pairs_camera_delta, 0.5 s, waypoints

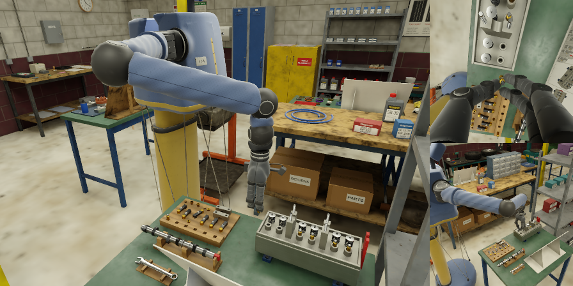R 147 209 952, 2 91 41, -36 39 -85, 0, tips 0 -12 176, 15 14 179, -15 7 176. Camera 763, -2 -91 -41

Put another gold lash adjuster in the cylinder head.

position x=+69 y=+20 z=-18 rotation rx=-0.2 ry=-0.7 rz=-0.1 thumb thumb_x=+0 thumb_y=+5 thumb_z=-2 index index_x=+0 index_y=-7 index_z=-2 middle middle_x=+0 middle_y=+0 middle_z=+0
